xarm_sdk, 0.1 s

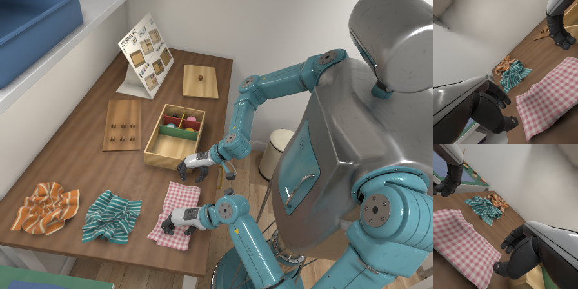R 408 -87 96, 12 0 -99, 99 -2 12, 30, tips 15 24 124, 21 69 125, 4 69 125. L 412 107 92, 11 0 -99, -99 2 -11, 30, tips 15 -25 125, 21 -69 125, 4 -70 125. Base. Camera 377 501 853, -4 -72 -70, -99 -8 14
right.set_servo_cartesian([408.5, -87.1, 96.0, 173.3, 0.0, 88.9])
right.set_gripper_position(266)
right.move_thumb(14.8, 24.1, 124.0)
right.move_index(21.1, 69.0, 125.5)
right.move_middle(4.0, 69.3, 125.2)
left.set_servo_cartesian([412.1, 107.1, 91.8, -173.4, 0.1, -90.9])
left.set_gripper_position(263)
left.move_thumb(15.1, -24.9, 124.7)
left.move_index(21.0, -69.4, 125.4)
left.move_middle(4.2, -69.7, 125.1)
base.move(0.0, 0.0, 0.0)

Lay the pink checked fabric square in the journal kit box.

right.set_servo_cartesian([430.7, -87.3, 102.1, 177.4, 0.0, 88.9])
right.set_gripper_position(267)
right.move_thumb(15.0, 23.9, 124.0)
right.move_index(21.0, 69.0, 124.7)
left.set_servo_cartesian([434.4, 106.3, 98.4, -177.2, -0.1, -90.7])
left.move_thumb(15.2, -24.8, 124.7)
left.move_index(21.0, -69.0, 125.4)
left.move_middle(4.2, -69.2, 125.0)
